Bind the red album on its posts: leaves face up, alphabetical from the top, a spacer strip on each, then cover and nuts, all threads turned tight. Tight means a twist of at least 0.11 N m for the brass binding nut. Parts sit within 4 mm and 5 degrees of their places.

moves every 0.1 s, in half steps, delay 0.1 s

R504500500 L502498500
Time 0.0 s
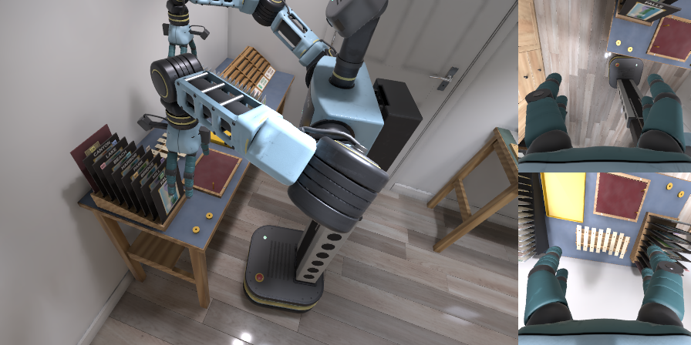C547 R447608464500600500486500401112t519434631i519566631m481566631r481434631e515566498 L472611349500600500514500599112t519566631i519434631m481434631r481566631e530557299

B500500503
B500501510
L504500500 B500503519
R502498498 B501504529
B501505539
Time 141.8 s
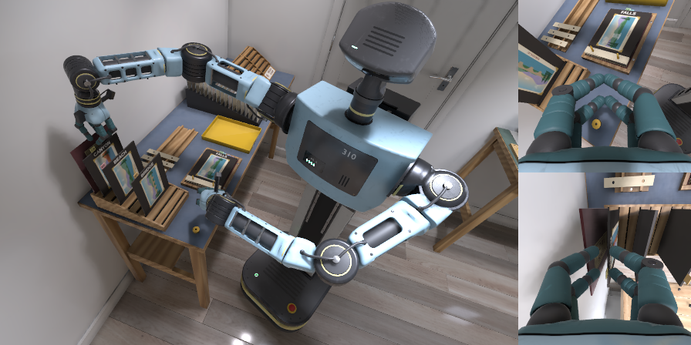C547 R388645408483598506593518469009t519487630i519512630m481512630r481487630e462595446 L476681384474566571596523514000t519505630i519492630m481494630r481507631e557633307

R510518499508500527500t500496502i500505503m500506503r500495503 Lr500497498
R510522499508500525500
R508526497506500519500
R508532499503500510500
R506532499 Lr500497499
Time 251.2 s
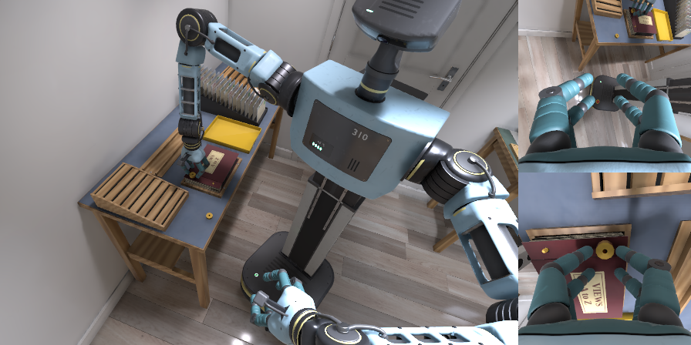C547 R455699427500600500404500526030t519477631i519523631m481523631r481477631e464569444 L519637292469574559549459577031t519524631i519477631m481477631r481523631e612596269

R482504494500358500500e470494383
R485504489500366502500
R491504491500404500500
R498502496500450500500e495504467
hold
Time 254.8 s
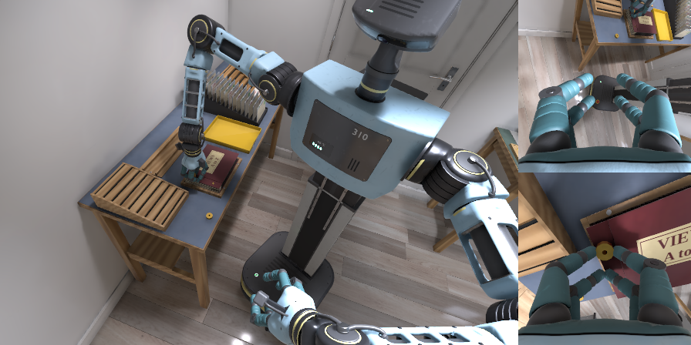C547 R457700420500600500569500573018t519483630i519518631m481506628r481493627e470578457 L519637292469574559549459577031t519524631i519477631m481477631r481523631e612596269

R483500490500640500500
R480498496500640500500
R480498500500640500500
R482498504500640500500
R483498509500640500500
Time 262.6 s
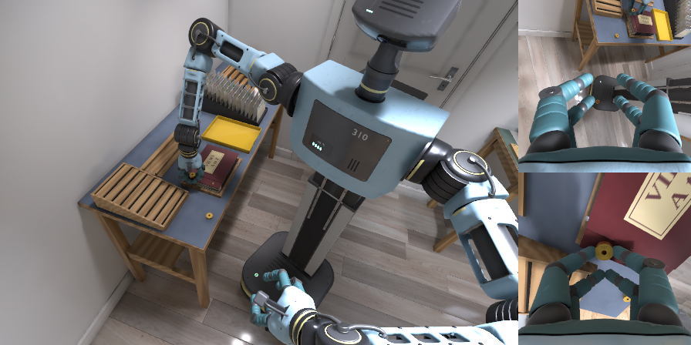C547 R454700418500600500600500503018t518482631i519517631m481507627r481493627e470581458 L519637292469574559549459577031t519524631i519477631m481477631r481523631e612596269

R481498508500646500500
R483498513500646500500
R486500517500646500500
R490500521500646500500
R494498522500638500500
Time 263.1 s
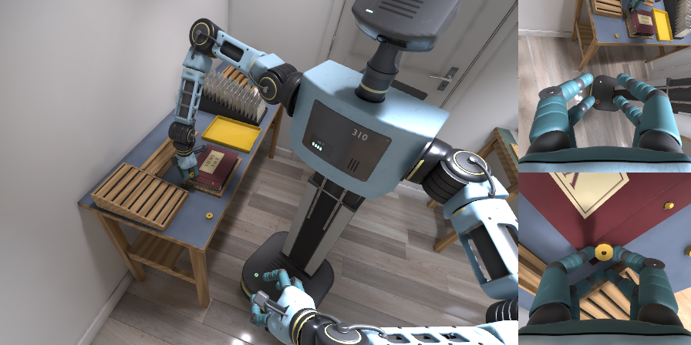C547 R450700420500600500550500413018t518482631i519517631m481507627r481493627e470582459 L519637292469574559549459577031t519524631i519477631m481477631r481523631e612596269

R499498516500598500500
R501498508500552500500
hold
hold
hold
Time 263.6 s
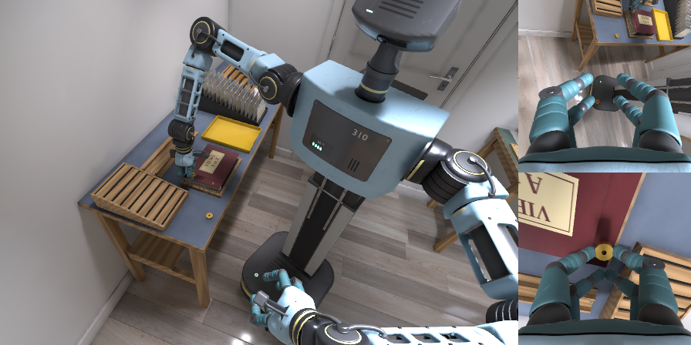C547 R449700423500600500498500400018t518482631i519517631m481507627r481493627e471581459 L519637292469574559549459577031t519524631i519477631m481477631r481523631e612596269

hold
R502498500500494502500t500504499i500493498m500499500r500501500
R504498498500482502500t500501500i500501500m500499500r500499500
R505498492500442500500t500498500i500502500m500502500r500498500
R507496485500400500500t500496500i500504500m500505500r500496500
R510494481500370500500t500495499i500504499r500495500
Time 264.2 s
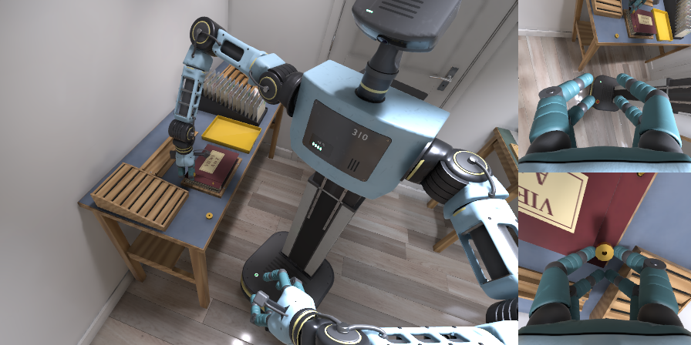C547 R449700422500600499526499404023t518480631i519519631m481509627r481491627e471581459 L519637292469574559549459577031t519524631i519477631m481477631r481523631e612596269

R514494481500360502500t500496500i500503500
R520496484500356502500t500498500m500505501r500494501
R523496488500356502500t500500501i500501500m500508502r500492502
R525498492500354500500i500501500m500509503r500492503
R524498496502354500500r500493503
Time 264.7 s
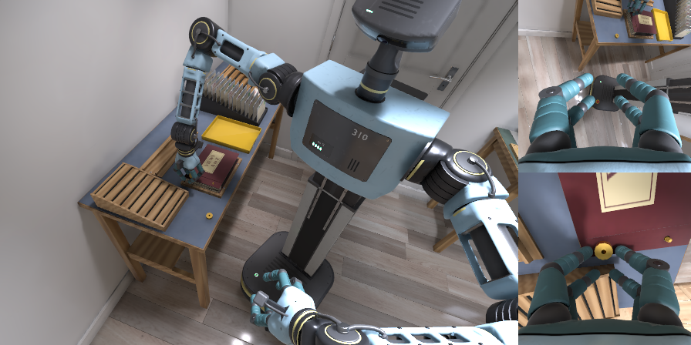C547 R452699418500600500594500465029t518477631i519522631m481516629r481484629e470581458 L519637292469574559549459577031t519524631i519477631m481477631r481523631e612596269

R524498502500354500500m500505502r500495502
R523498508500356500500m500503501
R523500512500356500500e495484490
R519500516500356502500r500498500e493482485
R517498518500354502500
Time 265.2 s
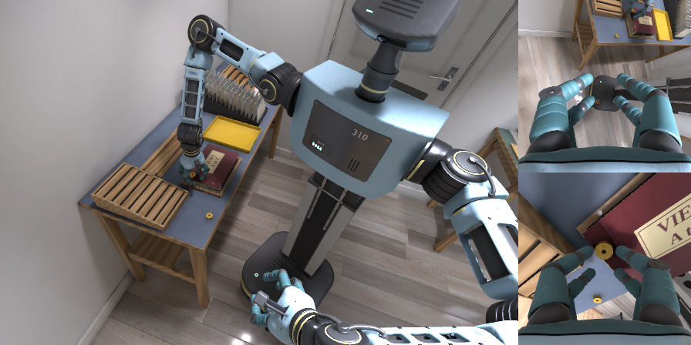C547 R457699420500600500567500574029t518477631i519523631m481522631r481478631e469578457 L519637292469574559549459577031t519524631i519477631m481477631r481523631e612596269

R512498521500354500500m500501500r500499500
R508498523500354500500
R502498524500356500500
R496498522500356500500
R492500521500356500500
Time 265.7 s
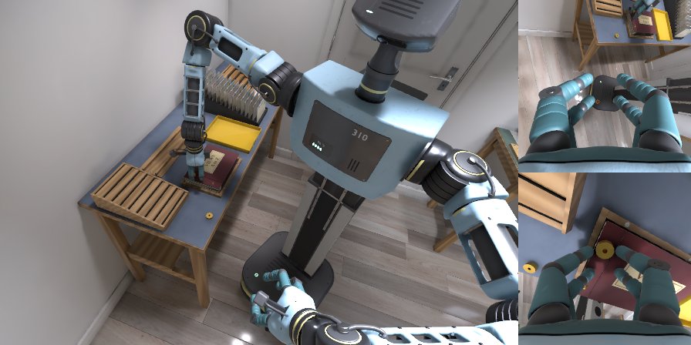C547 R458699424500600500476500597029t518477631i519523631m481523631r481477631e468574454 L519637292469574559549459577031t519524631i519477631m481477631r481523631e612596269

R488500519500354500500e483482464
R484498517500354502500e478480452
R483498511500354502500
R481498506500354500500
R480500500500354500500
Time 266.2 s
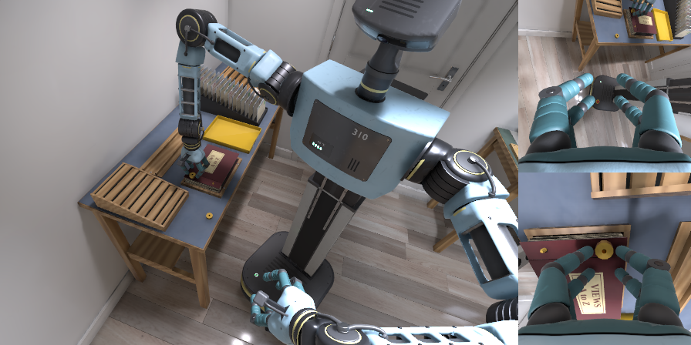C547 R455699427500600500403500525029t518477631i519523631m481523631r481477631e465570445 L519637292469574559549459577031t519524631i519477631m481477631r481523631e612596269

R480502496500356500500
R483504488500356500500
R487504485500362500500
R493504489500402500500
hold
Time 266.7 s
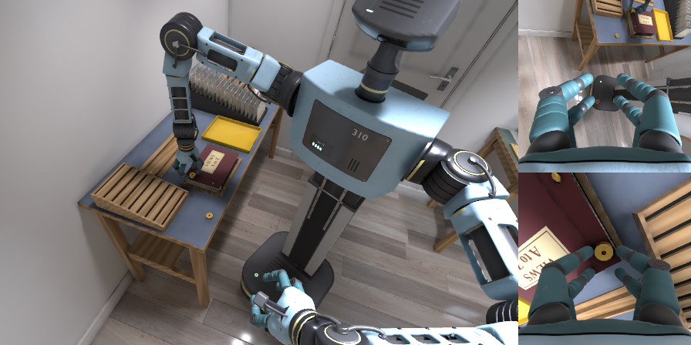C547 R450700426500600500430500428029t518477631i519523631m481523631r481477631e459569425 L519638291469574559549459577031t519524631i519477631m481477631r481523631e612596269

hold
R502500502500496500500t500499500
hold
hold
Rt501498500
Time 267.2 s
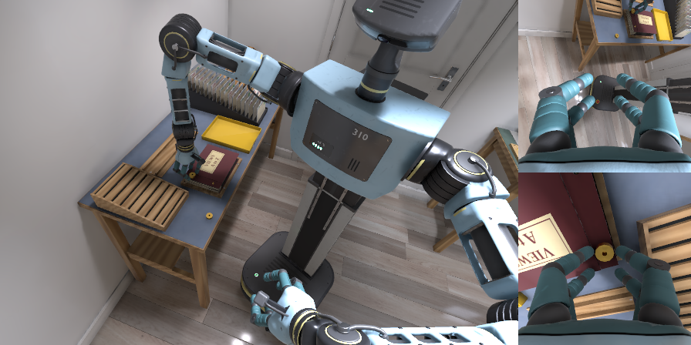C547 R450700425500600500441500419029t518478631i519523631m481523631r481477631e458569423 L519637292469574559549459577031t519524631i519477631m481477631r481523631e612596269

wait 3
Rt500499500
R500500502
Rt499499500
hold
hold
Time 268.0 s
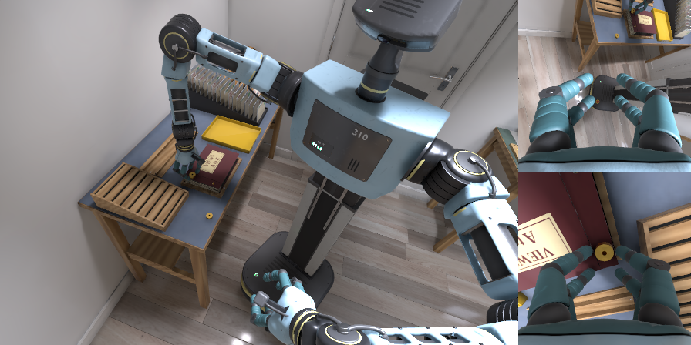C547 R450700426500600500441500419030t519476631i519523631m481523631r481477631e458569422 L519637292469574559549459577031t519524631i519477631m481477631r481523631e612596269

Rt500504500i500495500m500496500r500504500
R500500502
R500500502500502502500t500504500i500495500m500496500r500504500
R502500502500504502500t500504500i500495500m500496500r500504500
R504500502500510500500t500504500m500496500r500504500
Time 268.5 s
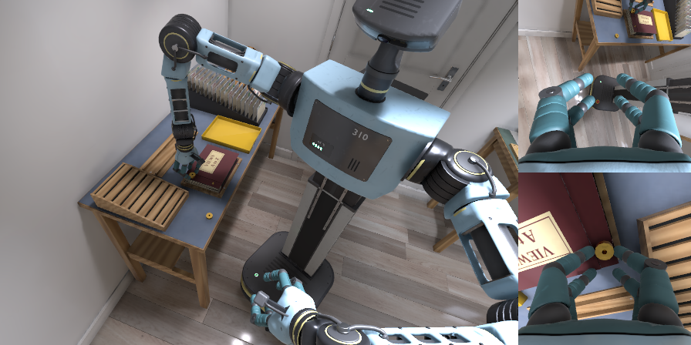C547 R450700426500600500440500420023t518479631i519519631m481519631r481480631e458569422 L519637292469574559549459577031t519524631i519477631m481477631r481523631e612596269

R506500505500524500500t500504500i500499500m500496500r500504500
R509500507500562500500t500501500i500497499m500499500r500501500
R515500509498602502500t500503499i500492497m500495498r500505498
R519500510498630502500t500506497i500487495m500491496r500509496
R525500508498640500500t500508497i500485495m500489496r500511496
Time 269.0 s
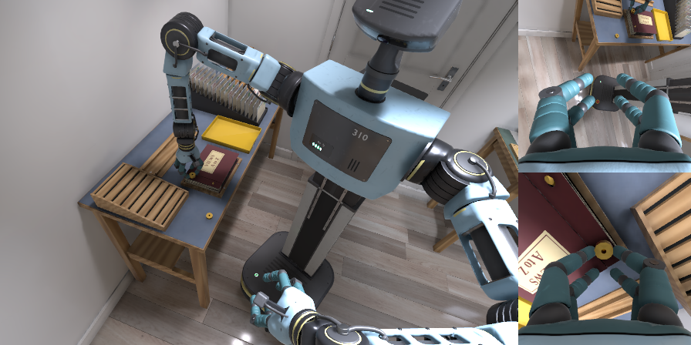C547 R451700427499600500413499451020t518481631i519517631m481515630r481485630e459569426 L519638291469574560549459577031t519524631i519477631m481477631r481523631e612596269

R528500502498642498500i500487495
R526500496500644498500t500509497i500487495
R525500490500644500500
R523500486500644500500
R520500482500644500500
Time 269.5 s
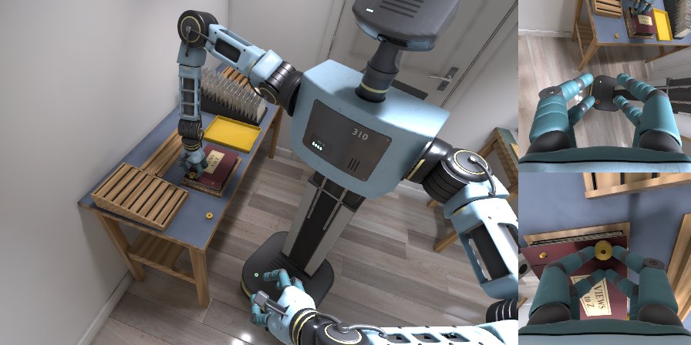C547 R456700427500600500415500552018t518482630i519516631m481507627r481493627e465572447 L519637292469574560549459577031t519524631i519477631m481477631r481523631e612596269

R516500479500644500500
R510500477500644500500
R506500476500644500500
R500500476500644500500
R496500478498644500500
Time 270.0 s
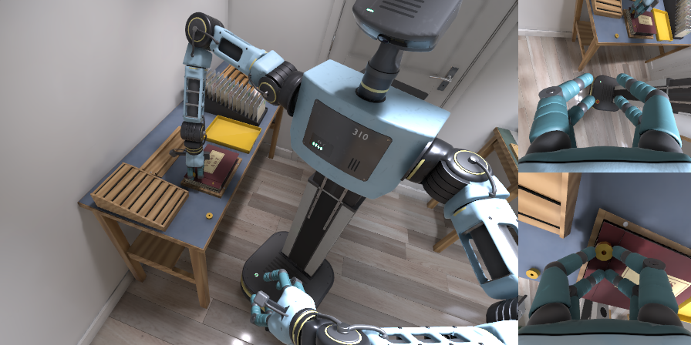C547 R458700423500600500505500600018t518482630i519516631m481507627r481493627e469576455 L519637292469574560549459577031t519524631i519477631m481477631r481523631e612596269

R490500479498646500500
R485500483500646500500
R483500486500646500500
R479500490500644500500
R478500496500644502500
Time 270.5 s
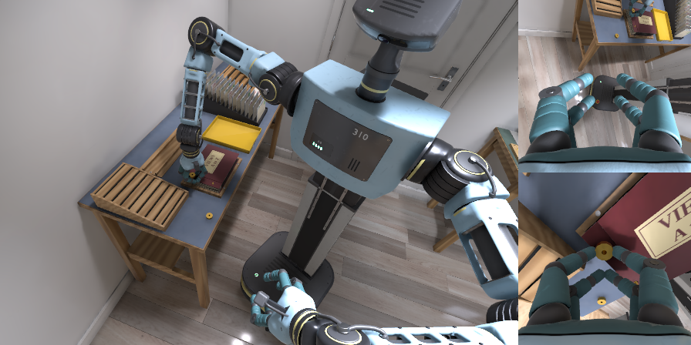C547 R456700419500600500590500543018t518482630i519517631m481507627r481493627e470580457 L519637292469574559549459577031t519524631i519477631m481477631r481523631e612596269

R478500502500644502500
R477498506500644502500
R479498510498644500500
R482500517498644500500
R486500519500644500500
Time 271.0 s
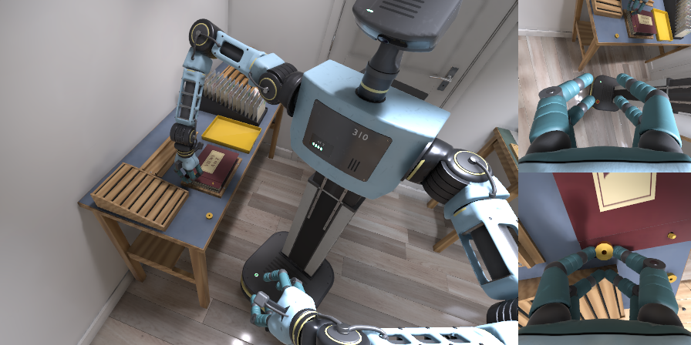C547 R451700419500600500581500441018t518483630i519517631m481507627r481493627e470582458 L519637292469574559549459577031t519524631i519477631m481477631r481523631e612596269

R490500521500644500500
R494498522500636500500
R498498518500598500500
Ri499486495
hold
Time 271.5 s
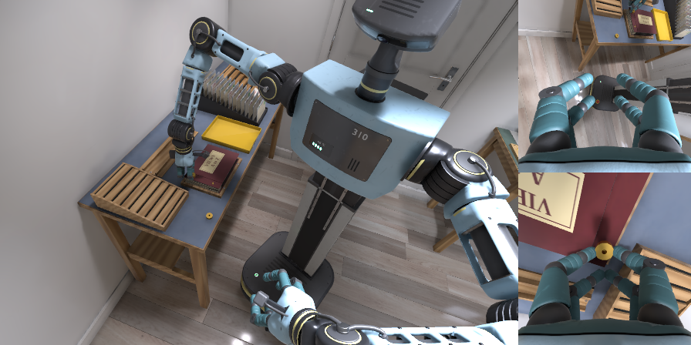C547 R449700423500600500502500400018t518483630i519517631m481507627r481493627e471581459 L519637292469574559549459577031t519524631i519477631m481477631r481523631e612596269

Rt501507498i499486495
Ri499486495
Ri499486495
Ri499486495
Ri499486495
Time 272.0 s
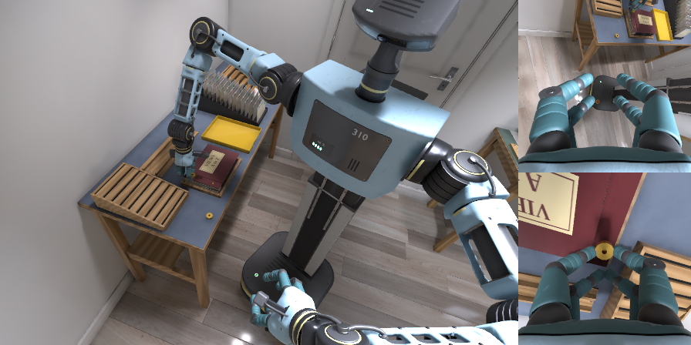C547 R449700423500600500498500400018t519483630i519517631m481507627r481493627e471581459 L519637292469574559549459577031t519524631i519477631m481477631r481523631e612596269

Ri499486495
Ri499486495
Ri499486495
Ri499486495
Ri499486495
Rt500506498i499488496
R504500500500496500500t500503500i500495499m500499500r500501500
R504500498500488500500t500499500i500501500m500501500r500499500
R507498493500452500500t500497500i500503500m500503500r500497500
R507496487500408502500t500495500i500505500m500505500r500495500
R510496483500376502500
